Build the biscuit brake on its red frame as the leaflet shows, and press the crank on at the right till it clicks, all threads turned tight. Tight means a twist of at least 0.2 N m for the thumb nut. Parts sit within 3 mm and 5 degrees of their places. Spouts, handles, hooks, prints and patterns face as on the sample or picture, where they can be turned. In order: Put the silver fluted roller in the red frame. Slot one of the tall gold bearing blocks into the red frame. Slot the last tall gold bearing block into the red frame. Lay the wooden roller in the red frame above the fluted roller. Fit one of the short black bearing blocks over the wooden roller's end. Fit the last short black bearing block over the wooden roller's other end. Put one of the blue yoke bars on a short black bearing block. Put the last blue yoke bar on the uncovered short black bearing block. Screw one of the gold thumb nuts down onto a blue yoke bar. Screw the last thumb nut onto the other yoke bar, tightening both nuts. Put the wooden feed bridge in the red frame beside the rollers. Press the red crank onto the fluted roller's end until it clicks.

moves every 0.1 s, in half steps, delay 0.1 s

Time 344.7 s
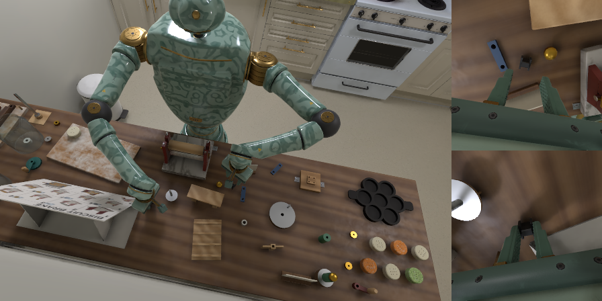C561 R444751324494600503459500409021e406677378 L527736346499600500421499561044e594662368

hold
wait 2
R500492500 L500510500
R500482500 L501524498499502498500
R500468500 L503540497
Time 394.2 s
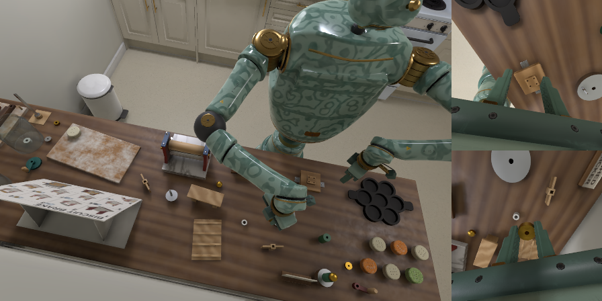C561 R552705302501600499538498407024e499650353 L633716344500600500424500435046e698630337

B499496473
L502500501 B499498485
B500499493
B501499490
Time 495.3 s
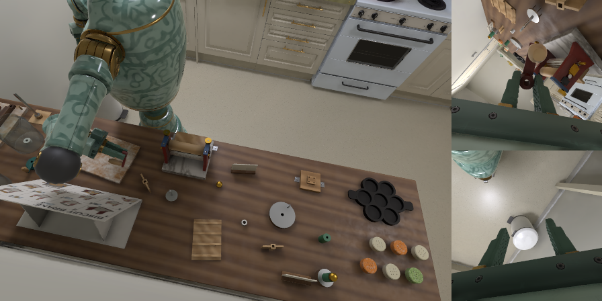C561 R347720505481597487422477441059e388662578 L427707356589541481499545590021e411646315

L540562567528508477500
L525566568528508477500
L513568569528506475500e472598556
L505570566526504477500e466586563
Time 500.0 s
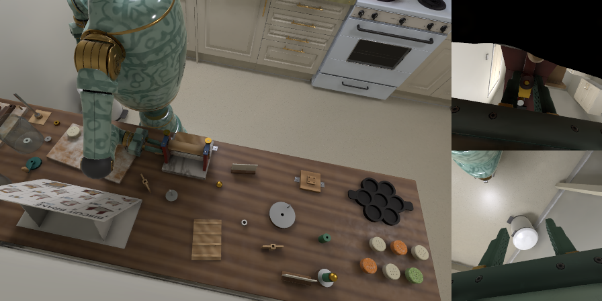C561 R348720505481597487422477441059e388662578 L451741381597515481519500598021e412688336

L496496501
hold
hold
hold
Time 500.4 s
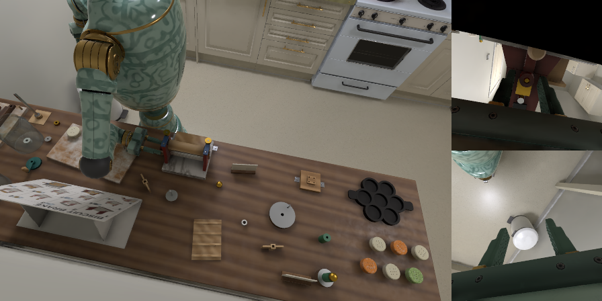C561 R347720505481597487422477441059e388662578 L450740381597515481520500598036e411688336

hold
hold
L493496502
L484490504
L472484504
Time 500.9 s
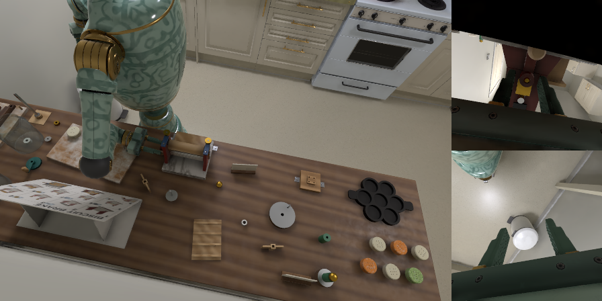C561 R347720505481597487422477441059e388662578 L449740381597515480520500598036e411688336

L460478507
L452472508
L447468509
L442460512501498498500
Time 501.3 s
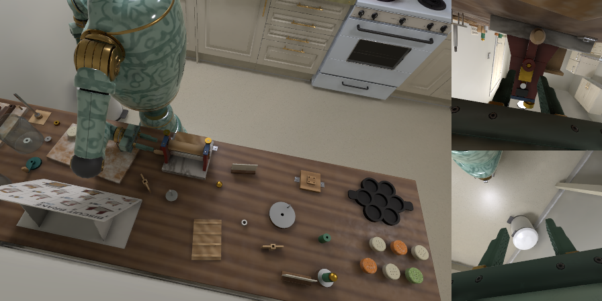C561 R347720505481597487422477441059e388662578 L441735383597515481520500598036e404686336

L442454512e444474500
L456464508501500498500e448476501
L474476505e461482503
L489488503
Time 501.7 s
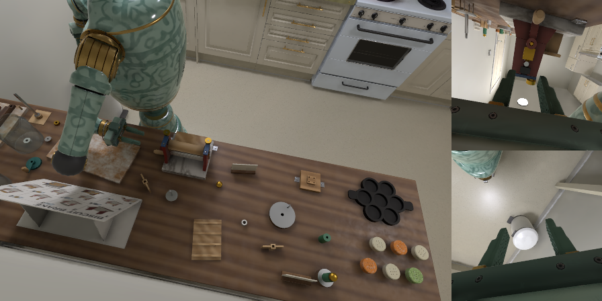C561 R347720505481597487422477441059e388662578 L429726385597515481519499598036e391681336

hold
L500500500
hold
hold
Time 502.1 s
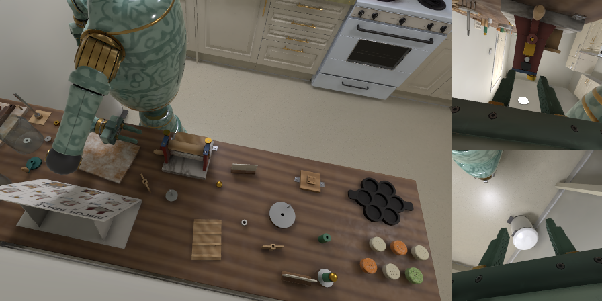C561 R347720505481597487422477441059e388662578 L428725385597514481519499598036e391680336

hold
hold
hold
hold
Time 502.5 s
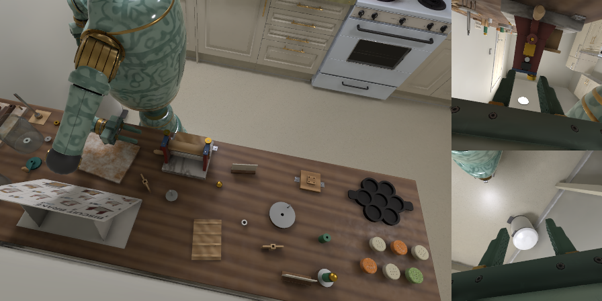C561 R347720505481597487422477441059e388662578 L428725385597514481519499598036e391680336

hold
hold
hold
hold
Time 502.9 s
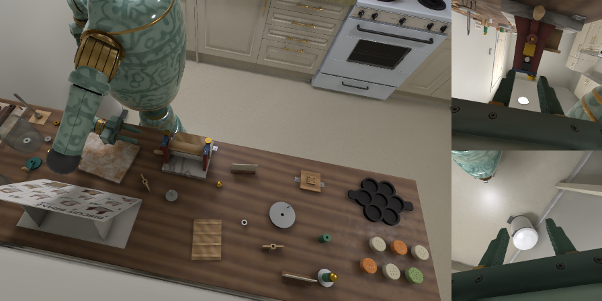C561 R347720505481597487422477441059e388662578 L428725385597514481519499598036e391680336

done
